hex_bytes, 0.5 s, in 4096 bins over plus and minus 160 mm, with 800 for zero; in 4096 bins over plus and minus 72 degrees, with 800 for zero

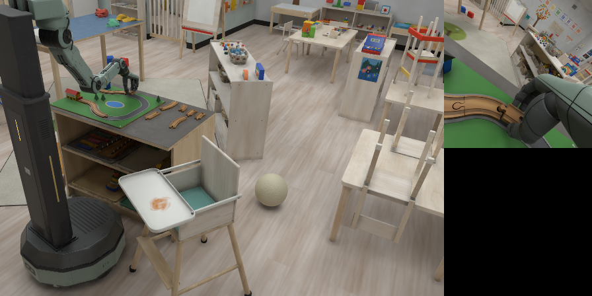R -565 1052 2479, 0 100 1, 46 -1 89, 36, tips 19 28 149, 31 82 150, 8 82 150, -13 52 68. Base. Camera 1095, 3 51 86, 100 -7 0

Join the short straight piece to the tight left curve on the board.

80480982E800800800D318018078007FC7F47F37FE7F47F2800800800800800800
